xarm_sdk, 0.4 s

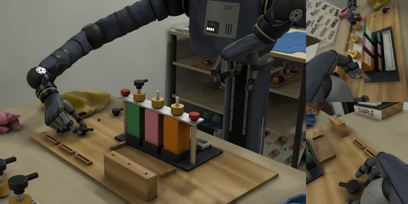R 605 -185 831, -37 64 -67, 85 53 4, 28, tips 14 18 124, 15 77 125, 7 44 70, -10 40 61, -22 40 55. L 500 260 1027, 0 0 -100, -34 94 0, 42, tips 15 -18 124, 24 -75 125, 6 -75 125, -10 -40 66, -21 -39 60. Base. Camera 1445 732 1371, -74 -57 -35, -61 79 0
right.set_servo_cartesian([605.0, -185.3, 830.5, 177.0, -47.6, 124.5])
right.set_gripper_position(246)
right.move_thumb(14.5, 17.8, 123.8)
right.move_index(15.2, 77.1, 125.5)
right.move_middle(6.6, 43.9, 69.7)
right.move_ring(-9.8, 40.5, 60.6)
right.move_little(-21.8, 39.8, 55.3)
left.set_servo_cartesian([500.2, 259.7, 1026.9, 179.9, -0.2, -160.2])
left.set_gripper_position(376)
left.move_thumb(15.1, -17.8, 124.2)
left.move_index(23.6, -75.2, 125.4)
left.move_middle(5.8, -75.3, 124.9)
left.move_ring(-10.0, -40.4, 65.8)
left.move_little(-21.5, -38.7, 59.9)
base.move(0.0, 0.0, 0.0)

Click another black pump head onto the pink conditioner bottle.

right.set_servo_cartesian([605.3, -185.5, 832.2, 176.9, -46.6, 124.5])
right.set_gripper_position(260)
right.move_thumb(15.5, 16.5, 124.8)
right.move_index(15.2, 77.3, 125.4)
right.move_middle(6.6, 43.8, 73.1)
right.move_ring(-9.8, 40.2, 64.8)
right.move_little(-20.8, 38.8, 59.3)
left.set_servo_cartesian([500.2, 259.8, 1026.9, 179.9, -0.2, -160.2])
left.set_gripper_position(375)
left.move_thumb(15.0, -17.8, 124.2)
left.move_index(23.6, -75.5, 125.3)
left.move_middle(5.3, -75.6, 124.8)
left.move_ring(-10.0, -40.5, 65.8)
left.move_little(-21.1, -39.2, 59.6)
